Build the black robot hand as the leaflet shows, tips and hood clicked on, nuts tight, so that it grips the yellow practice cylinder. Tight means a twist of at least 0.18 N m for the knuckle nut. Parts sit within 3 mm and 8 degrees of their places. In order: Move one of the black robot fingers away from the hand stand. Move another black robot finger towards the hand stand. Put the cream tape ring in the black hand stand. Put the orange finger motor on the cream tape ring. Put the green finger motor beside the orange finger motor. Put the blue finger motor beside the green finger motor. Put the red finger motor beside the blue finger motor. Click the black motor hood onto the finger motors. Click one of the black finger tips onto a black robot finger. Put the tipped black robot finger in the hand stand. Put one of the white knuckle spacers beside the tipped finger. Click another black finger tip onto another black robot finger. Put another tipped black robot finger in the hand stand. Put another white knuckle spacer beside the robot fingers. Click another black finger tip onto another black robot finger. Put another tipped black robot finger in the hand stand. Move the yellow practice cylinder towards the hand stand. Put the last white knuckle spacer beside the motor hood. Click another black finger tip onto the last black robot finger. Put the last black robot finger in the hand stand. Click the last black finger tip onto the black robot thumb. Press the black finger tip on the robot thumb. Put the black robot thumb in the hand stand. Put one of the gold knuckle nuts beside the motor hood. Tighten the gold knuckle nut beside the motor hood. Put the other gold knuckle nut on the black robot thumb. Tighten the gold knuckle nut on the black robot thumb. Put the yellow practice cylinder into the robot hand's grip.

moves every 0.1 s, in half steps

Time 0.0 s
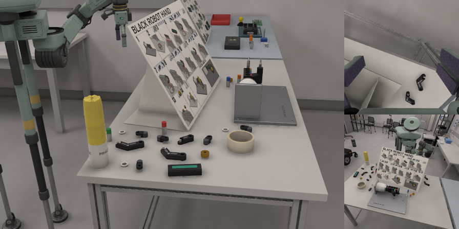C525 R440609676500600500477500597120e381588731

hold
R500494500
R500480500e500482500
R500464500e500464500
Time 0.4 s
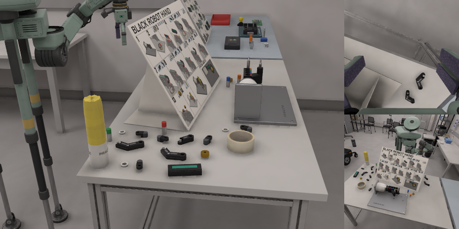C525 R440606676500600500477500597120e381587730

R500454500e500454500
R500450500e501454498
R500458500e501460498
R500466500e500464500
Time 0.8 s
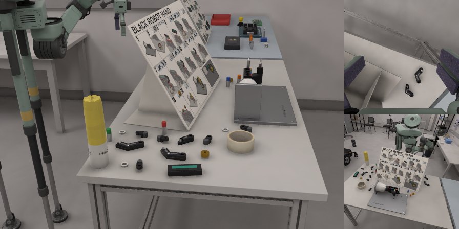C525 R440596676500600500477500597120e381577730

R500482500e498474503
hold
hold
hold
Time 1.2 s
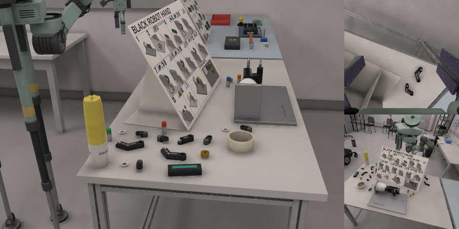C525 R440595676500600500477500597120e381574731

hold
hold
B503498504
B511492514
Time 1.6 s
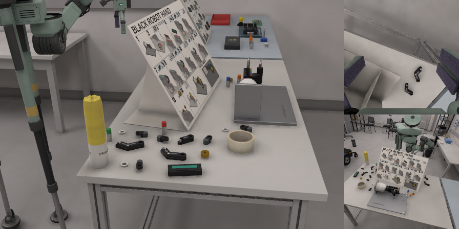C525 R440594676500600500476500597120e381574731

B523484527
B534477540
B543471550
B547468556
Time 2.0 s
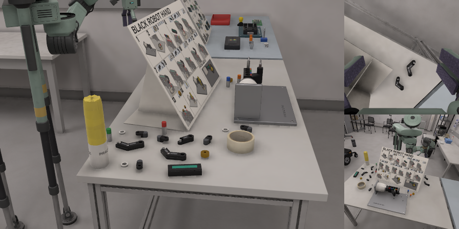C525 R451595686500600500464500593120e384574732

B551467561
B551467561
B549468557
B543472551
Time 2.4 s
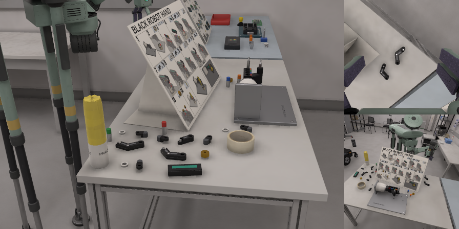C525 R463595700500600500450500587120e390574735

R498498499 B534477542
B523484529
B512492515
hold
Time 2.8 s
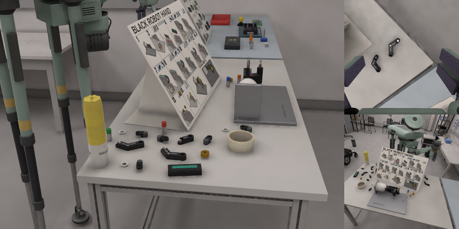C525 R468595709500600500442500581120e393574737

hold
hold
hold
hold
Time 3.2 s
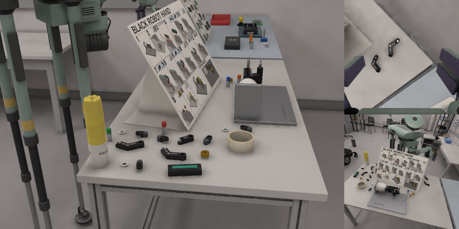C525 R468594709500600500442500581120e392574737

hold
hold
R505502499500490500460e487476490
R513506498500476500460e478450478
R522514499500456500460e481438473
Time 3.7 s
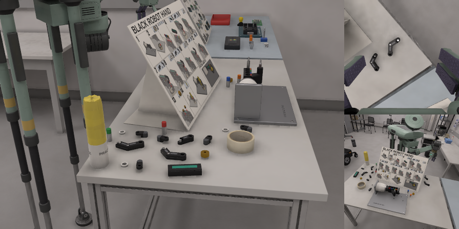C525 R469595709500600500438500578119e390568735

R532520500500438500460e495442476
R541526501500422500460e509448480
R547530499501412498460e526470492
R549532498501404498460e537490503
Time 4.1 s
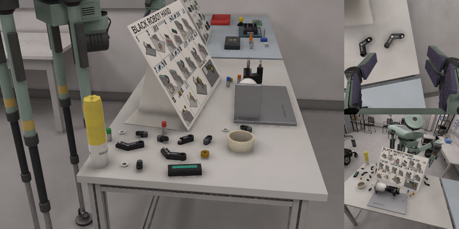C525 R478601709499600500405499531083e393558731

R550532497499404497460e547510515
R550532497499406497467e550516517
R549532498501406498500e551518516
R549532498501406498500e550518513
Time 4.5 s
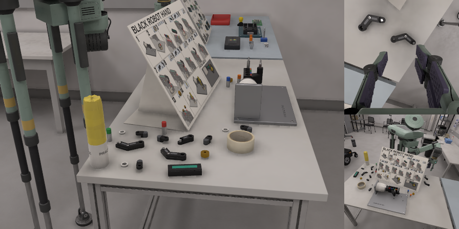C525 R487607708500600500405500469051e403560734

R548530497501406498500e548514509
R549530498500404500500e550520510
R548530497500408500500e545512505
R548532497501408498500e547518506
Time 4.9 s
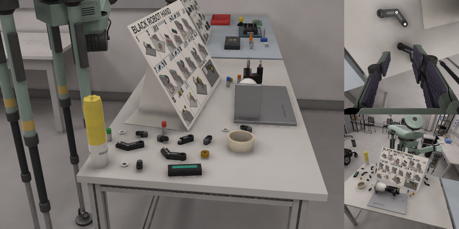C525 R499614708499600500455499411041e414563736

R549532498501404498500e545512503
R548532497501406498500e543504497
R548530497501408498500e544514500
R549530496501406498500e545512498
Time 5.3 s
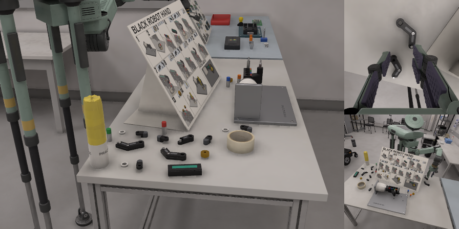C525 R510621707500600500525500403041e425566737

R548530497500408500500
R542526499500416500500e540508495
R536522498501430498500e534526501
R526518499501448498500
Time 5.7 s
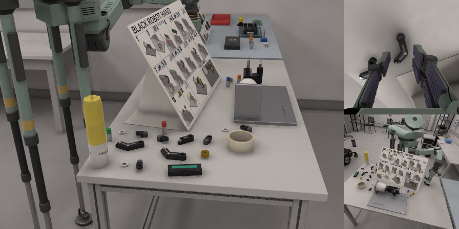C525 R519627707500600500577500436041e434569736

R516512500501468498500
R507504500501484498500
hold
hold
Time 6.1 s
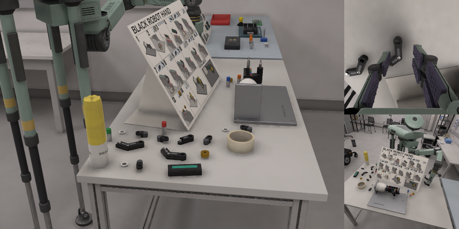C525 R521629707500600500586500449041e436569735

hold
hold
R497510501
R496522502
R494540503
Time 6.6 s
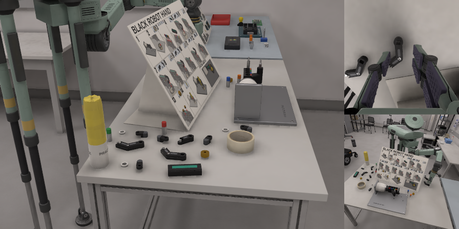C525 R521631707500600500586500449041e435570736

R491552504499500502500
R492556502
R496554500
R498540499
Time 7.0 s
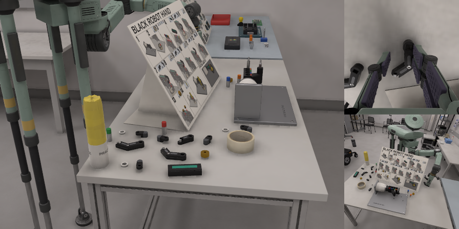C525 R520643708500600500586500449041e435575737

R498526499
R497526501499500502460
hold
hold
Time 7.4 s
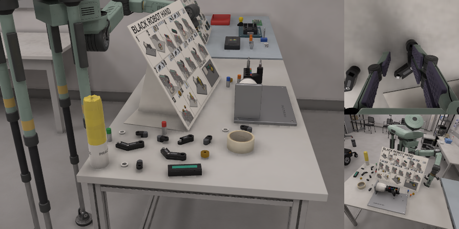C525 R520643707503600499586497449038e434576738

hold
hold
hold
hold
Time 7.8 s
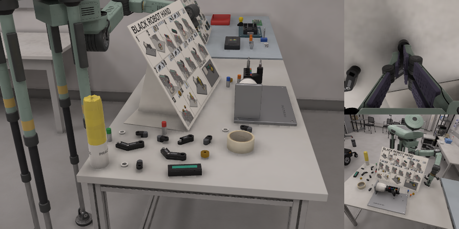C525 R520643707502600499586498449006e434576738

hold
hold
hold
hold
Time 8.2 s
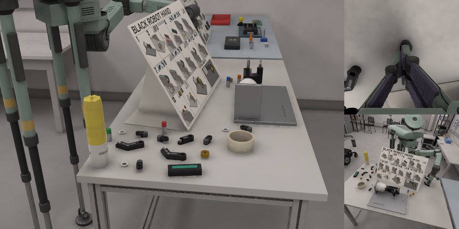C525 R520643708501600499586499449000e434576738

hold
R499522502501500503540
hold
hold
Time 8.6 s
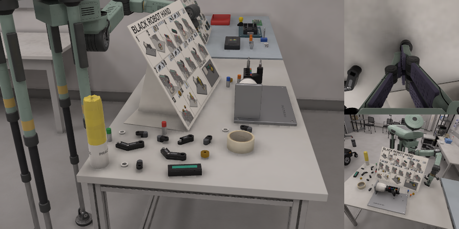C525 R519643708501600500586499449001e434575738

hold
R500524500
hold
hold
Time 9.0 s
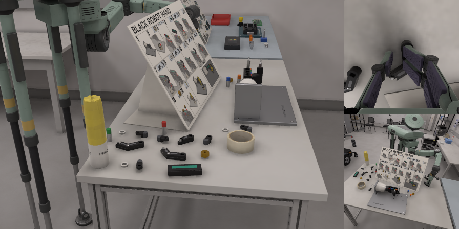C525 R519645708500600500586499449036e434576738

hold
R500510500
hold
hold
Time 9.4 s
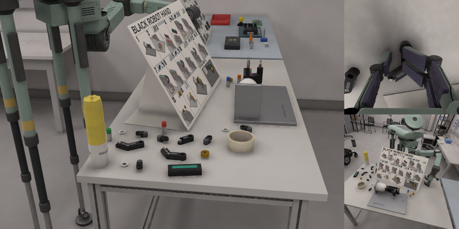C525 R520645707501600500586499449036e435576738

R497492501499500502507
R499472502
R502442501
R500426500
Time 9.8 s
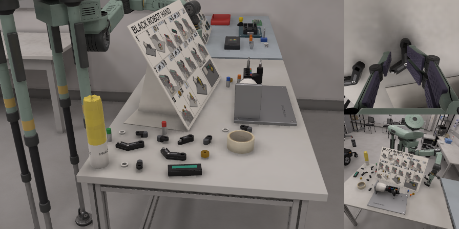C525 R520637708500600499586500449038e434573737

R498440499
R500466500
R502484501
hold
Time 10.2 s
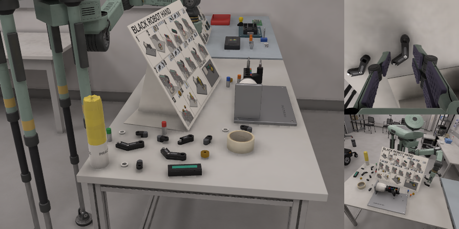C525 R520630708500600499586500449040e434569736

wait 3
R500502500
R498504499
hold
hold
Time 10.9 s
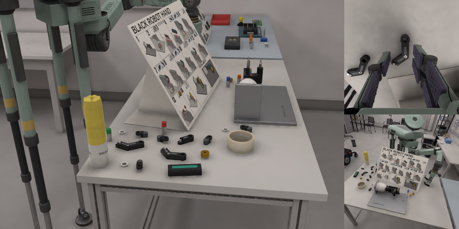C525 R519630707500600499586500449040e433569736

hold
R503508502
R507520500503500499500
R510538499503502499500
R511548497
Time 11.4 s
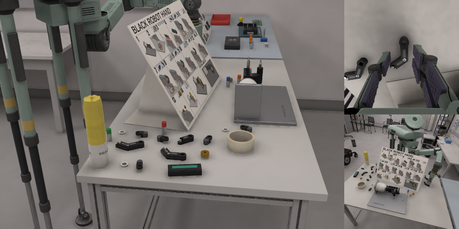C525 R521634708500600500586500448040e435571736

R508552498e512534507
R504550500e508530507
R502538501
R500524500
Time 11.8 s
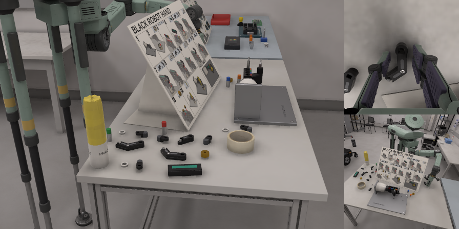C525 R522645707500600500585500448040e437576737

hold
hold
hold
R500500500500500500460
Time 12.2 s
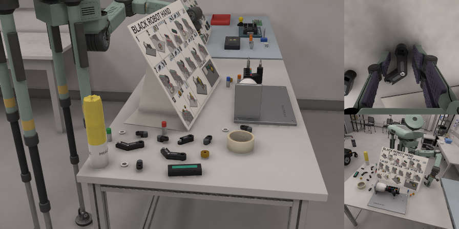C525 R522646707500600500585500448040e437577737

hold
hold
hold
hold
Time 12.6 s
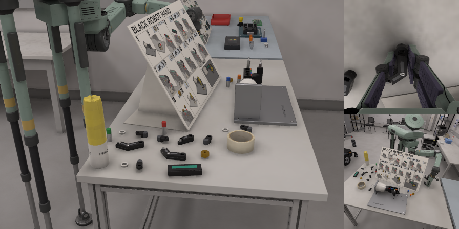C525 R522646707500600500585500448022e437577737

hold
hold
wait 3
R500490500
R502480501
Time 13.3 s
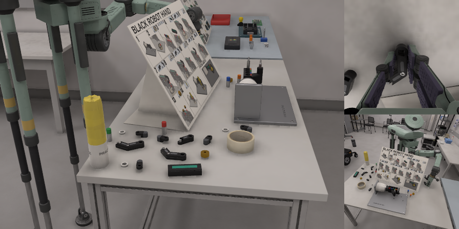C525 R522645707500600500585500448021e437576737

R507466500500496500500
R518458497500490500500
R541458493500478500500
R566468490502464501500
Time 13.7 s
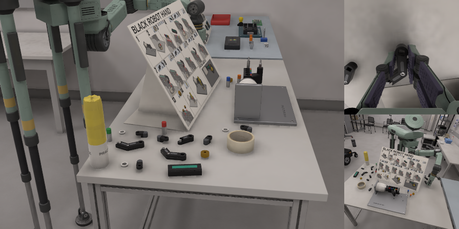C525 R526637707500600500589500455021e440573735

R594484485502448501500
R611498483501438498500
R608504484501440498500
R593504487501448498500
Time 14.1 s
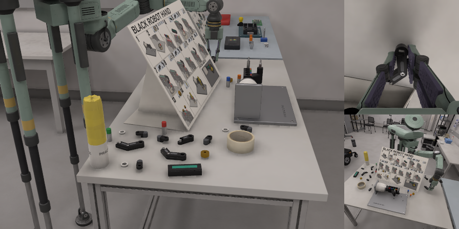C525 R548636704499600500600501496021e461572725

R565504491502462497500
R540504495502476497500
R520502498499488497500
hold
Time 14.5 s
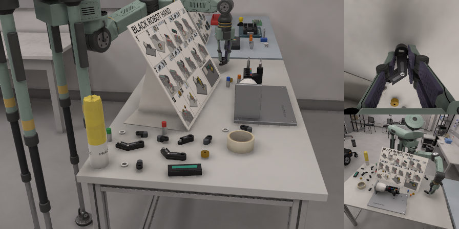C525 R558636702500600501599500516021e470574719

hold
hold
R500512500
R500526500
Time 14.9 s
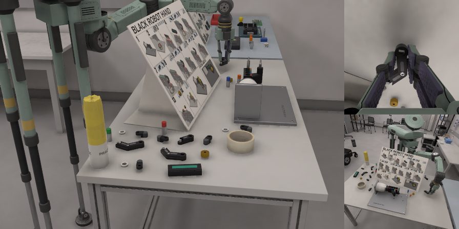C525 R558637702500600500599500516021e470574719

R500540500
R502544501
R500534500
R500518500
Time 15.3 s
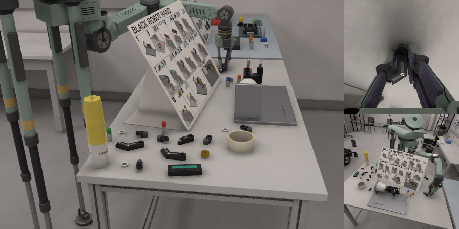C525 R558645702500600500599500516021e470578720

R500506500
hold
hold
R500500500500500500514
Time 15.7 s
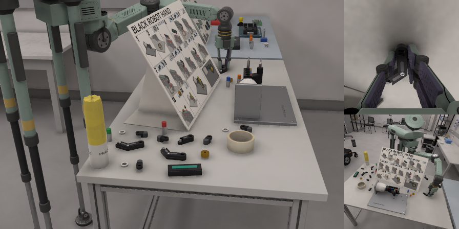C525 R558646702500600500599500516021e470578720

R500500500500500500509
hold
hold
hold
hold
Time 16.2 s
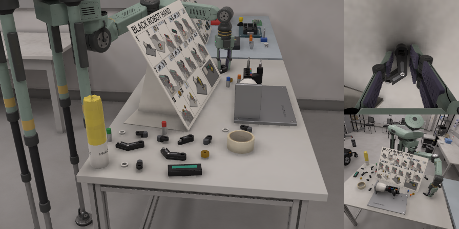C525 R558646702500600500599500516030e470578720

R500490500
R497478501
R493464500500504500500
R483452502500510500510
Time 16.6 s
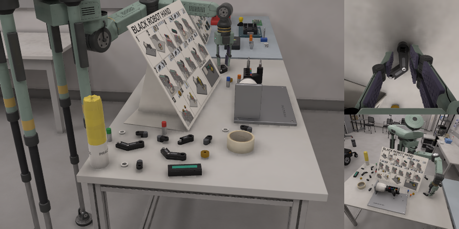C525 R557640702500600500599500514030e469576720

R456452505500522500500
R428458509500536500500
R402474513499550502500
R380484516499562502500e395490555
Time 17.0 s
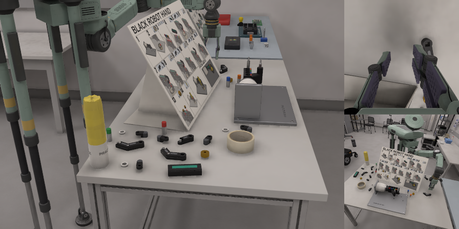C525 R540633704500600501599500484040e456570727

R373492517499564502500e387500552
R368492516499566502500
R368492516499568502500
R368494516498568503500
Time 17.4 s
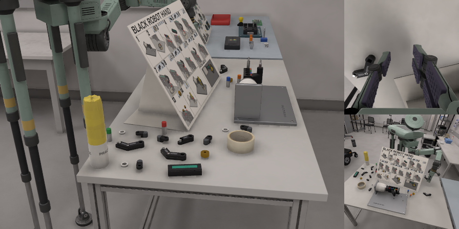C525 R512631708501600501579499438040e429570737

R384494514500560504500
R399496511500552504500
R428498509499536502500
R453498505499524502500
